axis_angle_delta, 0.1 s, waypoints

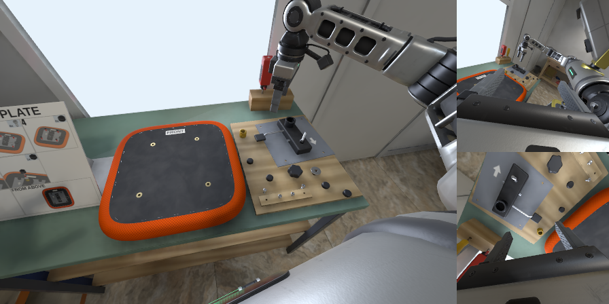R 489 -339 207, 0 0 -100, -67 75 0, 88. L 276 280 416, 21 -98 -7, -96 -22 17, 110. Base. Head -21 50. Camera 112 -28 513, 60 -23 -77, -36 -93 0

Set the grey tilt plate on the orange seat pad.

right position: -0.8 -7.3 -4.4; rotation: 0.00 0.00 -1.00 29.8
left position: 0.0 0.0 0.0
base: 0.0 0.0 0.0
head: 0.3 -0.1
